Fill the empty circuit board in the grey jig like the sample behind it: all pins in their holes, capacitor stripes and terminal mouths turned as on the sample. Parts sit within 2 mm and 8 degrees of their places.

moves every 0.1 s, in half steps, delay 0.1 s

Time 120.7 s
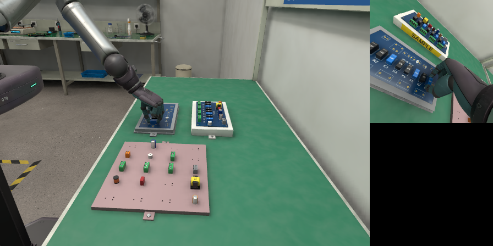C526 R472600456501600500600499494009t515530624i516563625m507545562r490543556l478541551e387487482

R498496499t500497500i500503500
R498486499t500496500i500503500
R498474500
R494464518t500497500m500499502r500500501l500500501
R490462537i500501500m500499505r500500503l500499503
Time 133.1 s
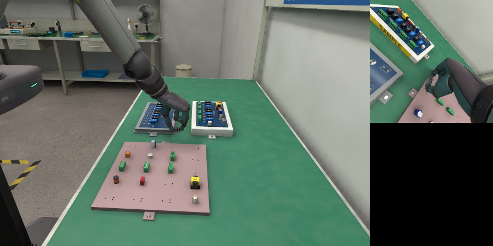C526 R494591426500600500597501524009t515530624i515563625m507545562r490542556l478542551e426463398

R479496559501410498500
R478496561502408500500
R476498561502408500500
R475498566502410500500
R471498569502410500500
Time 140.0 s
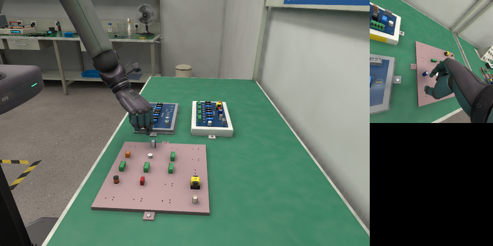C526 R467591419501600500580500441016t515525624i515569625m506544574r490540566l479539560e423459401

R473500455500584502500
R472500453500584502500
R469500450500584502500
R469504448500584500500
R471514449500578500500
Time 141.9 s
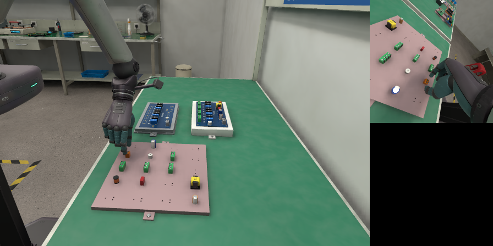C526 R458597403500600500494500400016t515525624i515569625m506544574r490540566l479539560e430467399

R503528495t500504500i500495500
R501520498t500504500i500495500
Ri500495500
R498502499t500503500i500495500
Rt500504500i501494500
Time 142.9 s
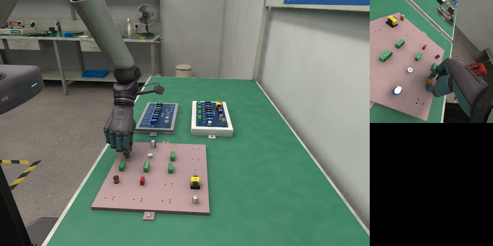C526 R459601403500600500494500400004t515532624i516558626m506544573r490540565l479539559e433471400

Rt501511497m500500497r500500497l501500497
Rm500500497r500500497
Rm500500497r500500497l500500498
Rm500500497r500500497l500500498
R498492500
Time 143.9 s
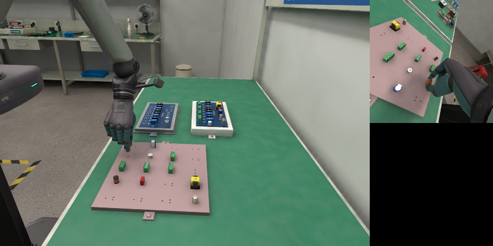C526 R460594406500600500502500400003t515532624i516558625m507544564r490541557l478541551e429465400

R524470593500428500500m500501499r499501499l500501499
R527484603500420500500
R526492601500416500500
R525496595500414500500r500502500
R524498589500414500500
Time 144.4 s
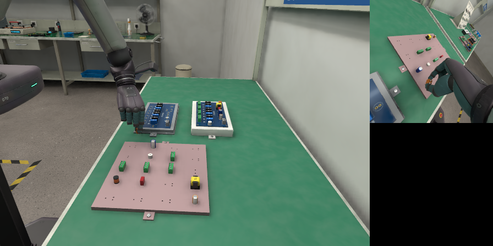C526 R464590423500600500547500412004t515532624i516558625m507545563r490542556l478542551e427463406

R523498585500414498500
R522498583501414498500e499500504
R522498581502414500500
R521498579502414500500
R521500577502414500500
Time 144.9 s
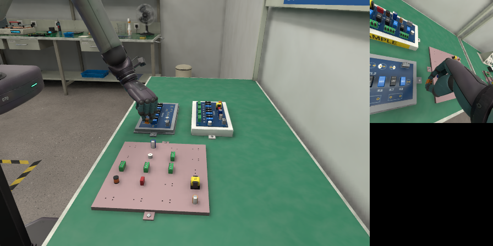C526 R470590440500600500588500453004t515532624i516558625m507545563r490543556l478542551e426462409

R520498575502412500500
R520498573502412500500
R520498573502414500500
R520498573501414498500
R520498575502414500500
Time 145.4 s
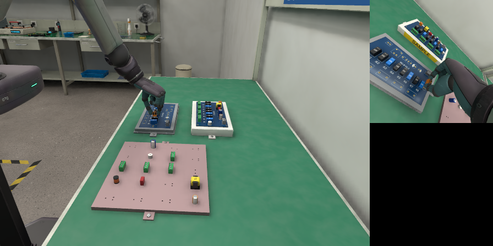C526 R474590456500600500599500511004t515532624i516558625m507545563r490543556l478542551e427463408

R523498577502414500500
R523498579502414500500
R522498581502414500500
R524498583502414500500
R525498587502414500500
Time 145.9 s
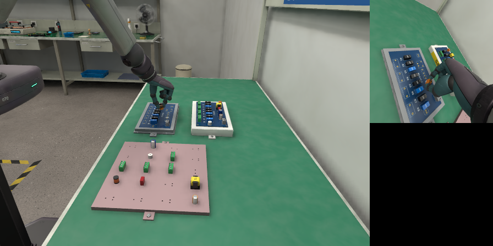C526 R478590472500600500576500565004t515532624i516558625m507545563r490543556l478542551e429466409

R526498592500414500500e525544554
R528498600500414500500e528554565
R527502603502420500500e529564569
R525508597502430500500
R518518574502446500500
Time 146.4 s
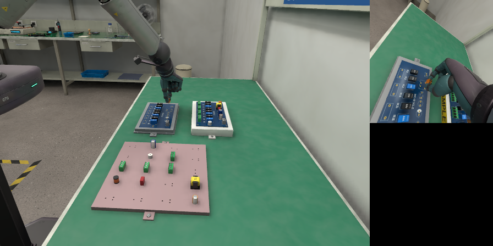C526 R484590491500600500528500596004t515532624i516558625m507545563r490543556l478542551e434475419

R511528545502464500500
R505530519
R499526506
R498516500
R498510499
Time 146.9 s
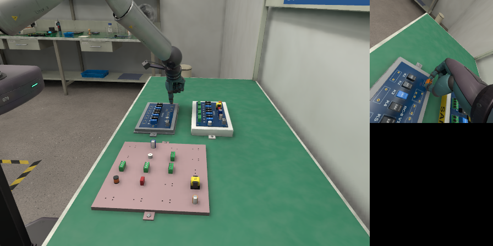C526 R486596499499600501508499600004t515532624i516558625m507545563r490543556l478542551e439486426

R500504498
hold
hold
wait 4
R500502498498500499500
R501504498
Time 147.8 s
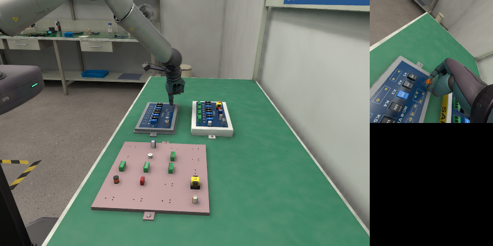C526 R487597499500600501508499600004t515532624i516558625m507545563r490543556l478542551e439487426

R501506498
R499506496
R497506497
R498506499
R498506499
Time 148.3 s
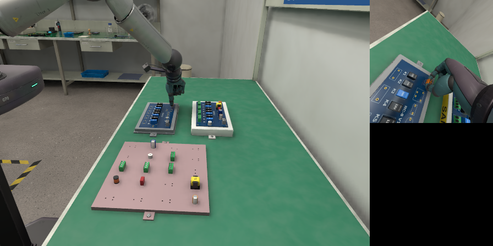C526 R487598499500600500508500600004t515533624i516558625m507545563r490543556l478542551e439488427

hold
hold
hold
hold
hold
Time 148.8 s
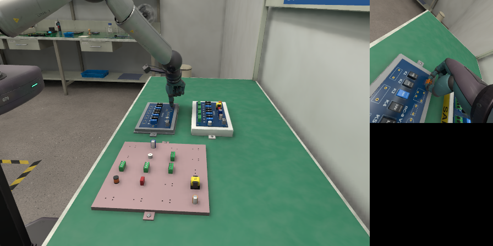C526 R487599499500600500508500600004t516532624i516557625m507545563r490543556l478542551e440488427

hold
R498496499
hold
hold
R498502499t502518494i503484494l500500501
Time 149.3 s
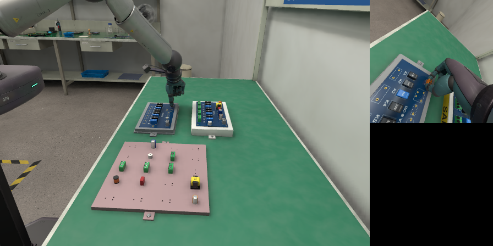C526 R487599499500600500508500600004t516532624i516557625m507545563r490543556l478542551e440488427

R498506499t502523492i503480492
R498510499t502523491i503479491
R498508499i504478491
Rl501500500
hold
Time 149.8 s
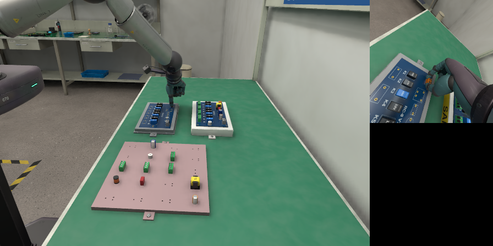C526 R487600499500600500508500600002t516534624i522557626m507545563r490543556l478542551e440489427

R498506499
Rt505522492r500500499
hold
hold
R498502499t503512497i500489496
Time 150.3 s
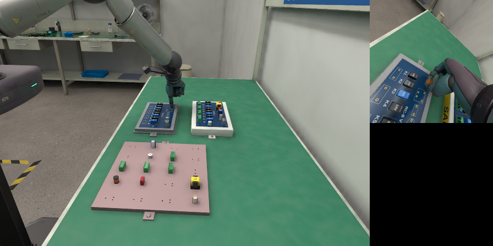C526 R487600499500600500508500600002t514533624i518557626m507545563r490543556l478542551e440489427

R498498499t499500500i500500501r500500501
R498496499t500498500i500502500
R497494497t500497500i500504500
R497484497t501491500i500512499m500499503r500499502l500499501
R499470494500500500500t501488500i498514499m500499506r500498503l500498504
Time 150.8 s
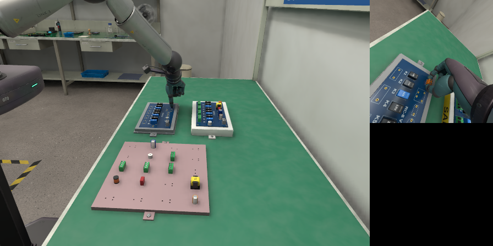C526 R487600499500600500508500600008t514530624i518560626m507545563r490543557l478542551e440489427

R500454484500502500500t501493500i498510500m500498507r500499503l500499503
R502448467500506500500i498504500m500500506r500497504l501499505
R507456435500514500500t500501500m500500505r500498504
R508472404500522500500l501499504
R511486376500532500500i499500500r500500502l500500502
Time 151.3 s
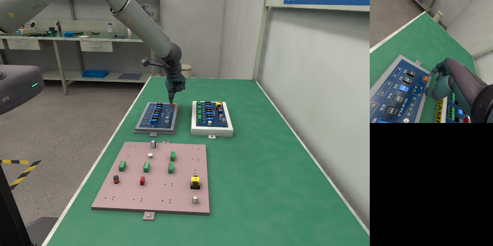C526 R488592493500600500512500599021t515521624i516572626m507544573r490539563l479539557e438482423

R512492363500538500500r500500502l500500502
R515496357500544500500
R514498355500548500500r500501501e482466416
R516498354500552500500r500501501e480470418
R517498356500554500500
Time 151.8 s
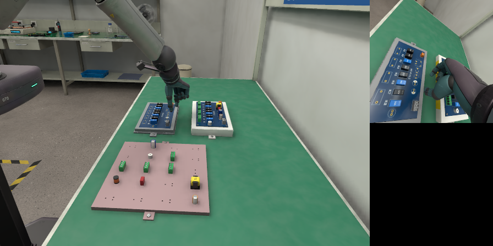C526 R491591466500600500539500592021t515522624i515572626m507544574r490540565l479539560e435475406

R519498356500558500500
R519498356500560500500
R520498353500560500500
R521500355500560500500
R521500355500560500500
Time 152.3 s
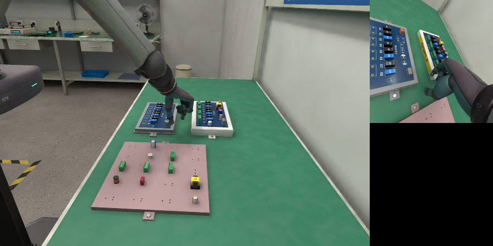C526 R495590438500600500572500570021t515522624i515572626m507544574r490540566l479539560e431470389

R521500355498560500500
R523498357498560500500
R523498357498558500500
R525498356500556500500
R525498356500554498500
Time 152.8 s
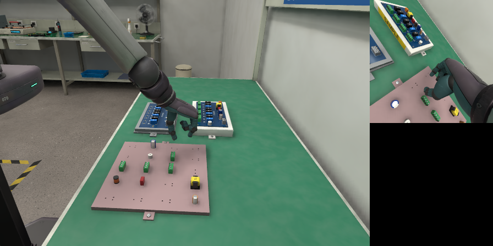C526 R500591409500600500594500535021t515522624i515572626m507544574r490540566l479539560e426469378

R525498358500550498500
R525498364500544498500
R523500373500538500500
R520502388500530500500
R518506411498522500500
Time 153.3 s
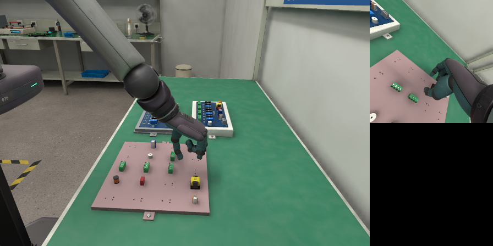C526 R505591382500600500600500504021t515522624i515572626m507544574r490540566l479539560e424469374

R513512435498516500500
R507516461
R503518479500506500500
R500514492
R499510496500502498500
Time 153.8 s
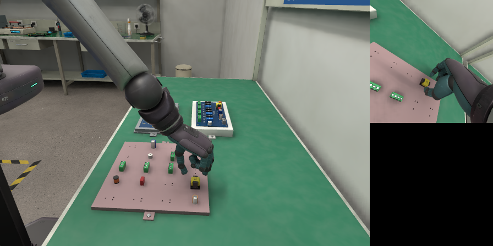C526 R507593372500600500600500495021t515522624i515572626m507544574r490540566l479539560e426471374

hold
hold
hold
hold
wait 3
R499500502
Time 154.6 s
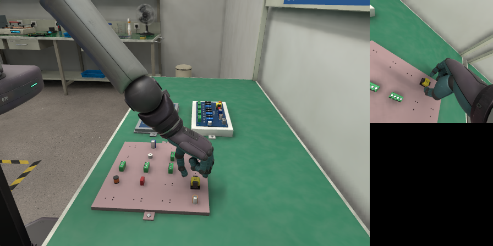C526 R508594372500600500600500494021t515522624i515572626m507544574r490540566l479539560e426473371

hold
hold
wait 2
R498514500t500505500i500494500
R498528500
R498530500i500494500
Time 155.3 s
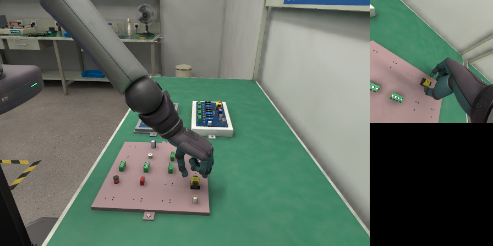C526 R508596372500600500600500494017t515524624i515569626m507544574r490540566l479539560e426473371

R498522500t500504500i500494500
Rt500504500i500494500
R498504499500500500500t500504500i501494500
Rt500504500i500499499
Rt500501500i501496499
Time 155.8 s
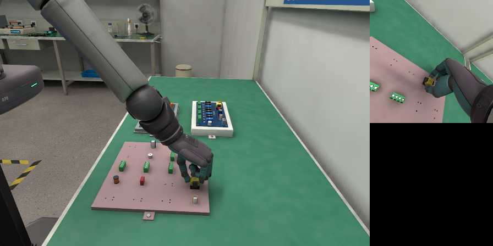C526 R508599372500600500600500494009t515530625i515564626m507544574r490540566l479539560e427477368

R496500501t500504499i501491498r500500499l500500499
Rt501508498i502486497m500500497r500500497l500500497
Rt501511497i502485496l501500497
Rm500500497r500500497
R496498501m500500497r500500497l501501497
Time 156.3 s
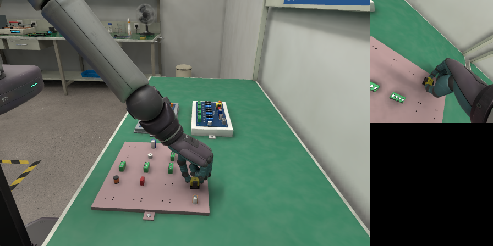C526 R508599372500600500600500494008t515530624i515562626m507544571r490540563l479539557e427477368

R496486501m500500497
R495472503m500500497r500500497l500500498
R494452516m500500497r500500497l500500498
R490440535
R486444571i502488496m500500497r500501498l500501498
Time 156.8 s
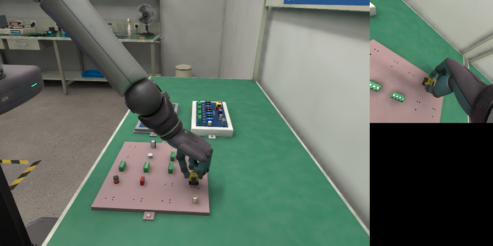C526 R507595373500600500600500494008t515530624i515561626m507544567r490540559l479540553e426474370

R478460604e493456565
R471478628e497470556
R468490641m499501498r499501499l500501499e502480551
R467496646e507488554
R468498650e510492559
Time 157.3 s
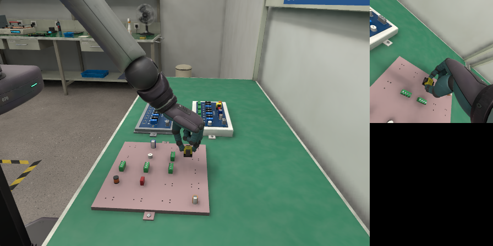C526 R503589395500600500600500494008t515529624i515561626m506545563r490542557l478541552e425466382

R468498650r500501499
R466498650
R466500650
R468500648e516504574
R468500648e516508574
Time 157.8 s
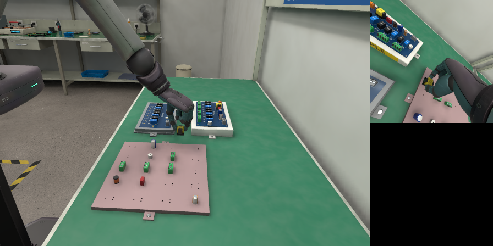C526 R497589425500600500600500494008t515529624i515561626m506545563r490542556l478542551e427464395

R466500648500502500500e514512575
R466498650e513516579
R468498650e511520580
R468498648500500498500e511524580
R467498646
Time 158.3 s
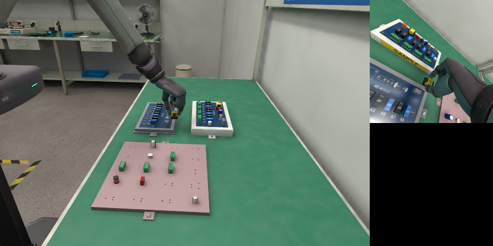C526 R492589454500600500600500493008t515529624i515561626m506545563r490542556l478542551e429466410

R467498646
R470498641
R471506626
R476514605
R482524570
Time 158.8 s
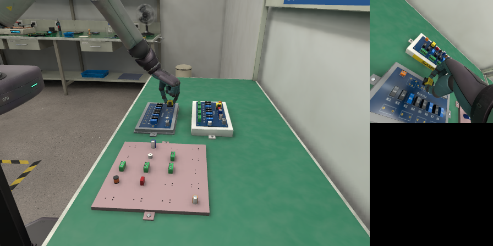C526 R486589482501600499600499494008t515529624i515561626m506545563r490542556l478542551e431472426

R490532537
R495530514
R498524500
R498514499
R498508499
